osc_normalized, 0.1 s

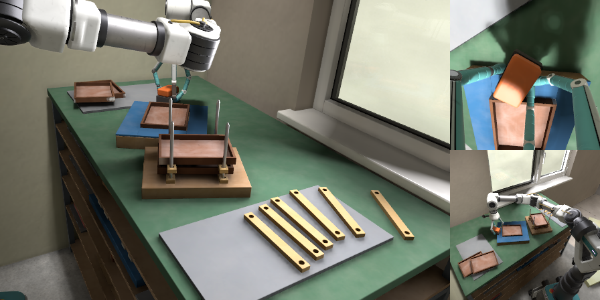R 520 -525 860, -3 5 -100, -55 -83 -2, 36, tips 0 -42 199, 5 15 194, -4 15 194. Base. Camera -731 -481 1290, 88 -17 -44, -15 -98 8

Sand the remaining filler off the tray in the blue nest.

[-0.012, -0.110, -0.001, 0.000, 0.003, -0.054, 0.76, 0.000, 0.000, 0.000, 0.000, 0.000, 0.000, 0.000, 0.000, 0.000, 0.000, 0.000, 0.000]
